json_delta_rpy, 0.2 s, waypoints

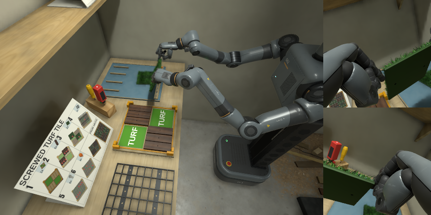R 812 -83 1144, 43 22 -88, 90 -8 42, 0, tips 23 44 81, 24 49 124, 6 44 75, -13 40 67. L 787 96 1139, 36 -41 -83, -90 7 -43, 0, tips 23 -44 80, 24 -49 124, 6 -44 75, -13 -40 67. Base. Camera 654 760 1726, 11 -63 -77, -99 -17 0

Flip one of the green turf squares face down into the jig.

{"right": {"position": {"x": -0.9, "y": 3.3, "z": 0.5}, "rotation": {"roll": 0.1, "pitch": -0.1, "yaw": 0.3}, "thumb": {"thumb_x": 0.0, "thumb_y": 0.5, "thumb_z": 0.0}, "index": {"index_x": 0.0, "index_y": 2.5, "index_z": 0.8}, "middle": {"middle_x": 0.0, "middle_y": 0.0, "middle_z": -0.1}, "ring": {"ring_x": 0.2, "ring_y": -0.8, "ring_z": 0.1}}, "left": {"position": {"x": -0.7, "y": -4.1, "z": 0.9}, "rotation": {"roll": -0.2, "pitch": -0.1, "yaw": -0.3}, "thumb": {"thumb_x": 0.0, "thumb_y": -0.7, "thumb_z": -0.2}, "index": {"index_x": 0.9, "index_y": -6.1, "index_z": 1.7}, "middle": {"middle_x": 0.0, "middle_y": 0.0, "middle_z": -0.1}, "ring": {"ring_x": 0.2, "ring_y": 0.8, "ring_z": 0.1}}, "base": {"forward": 0.0, "left": 0.0, "turn_left": 1.0}}
